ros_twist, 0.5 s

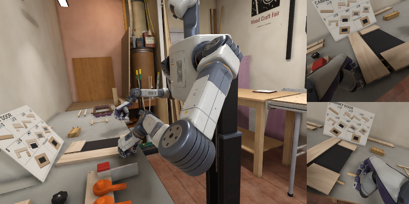R 396 -349 89, 9 36 -93, 99 -9 7, 0, tips 18 36 106, 19 54 108, 7 44 65, -10 42 57, -22 41 53. L 395 -28 16, -3 -34 -94, -100 8 0, 19, tips 14 -23 124, 15 -70 125, 6 -43 74, -10 -40 66, -22 -39 60. Base. Camera 432 679 386, -25 -95 -18, -96 27 -8

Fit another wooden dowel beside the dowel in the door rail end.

right_twist: {linear: {x: -0.072, y: 0.023, z: -0.140}, angular: {x: 0.37, y: -0.13, z: 0.07}}
right_gripper: {position: 0.000}
right_thumb: {thumb_x: 0.000, thumb_y: 0.000, thumb_z: 0.000}
right_index: {index_x: 0.000, index_y: 0.000, index_z: 0.000}
right_middle: {middle_x: 0.000, middle_y: 0.000, middle_z: 0.000}
right_ring: {ring_x: 0.000, ring_y: 0.000, ring_z: 0.000}
right_little: {little_x: 0.000, little_y: 0.000, little_z: 0.000}
left_twist: {linear: {x: 0.000, y: 0.000, z: 0.000}, angular: {x: 0.00, y: 0.00, z: 0.00}}
left_gripper: {position: 0.019}
left_thumb: {thumb_x: 0.000, thumb_y: 0.000, thumb_z: 0.000}
left_index: {index_x: 0.000, index_y: 0.000, index_z: 0.000}
left_middle: {middle_x: 0.000, middle_y: 0.000, middle_z: 0.000}
left_ring: {ring_x: 0.000, ring_y: 0.000, ring_z: 0.000}
left_little: {little_x: 0.000, little_y: 0.000, little_z: 0.000}
cmd_vel: {linear: {x: 0.000, y: 0.000}, angular: {z: 0.000}}
